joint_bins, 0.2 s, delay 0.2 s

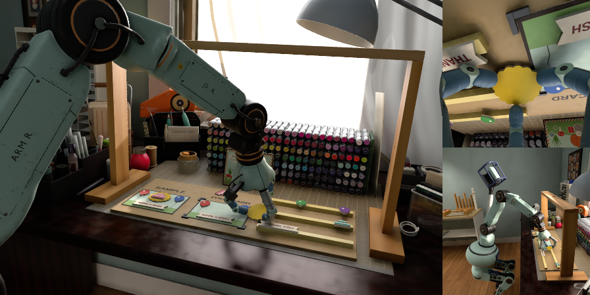R joints 30 16 95 14 39 -81, 521 -271 24, 29 -13 -95, 71 69 13, 49, tips 0 -31 134, 28 17 134, -29 17 134. Torso joints 23. Base. Camera -275 -432 408, 91 30 -28, 32 -95 4

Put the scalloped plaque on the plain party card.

128 128 128 128 128 128 61 128 128 128 128 128 128 128 128 128 128 128 128 128
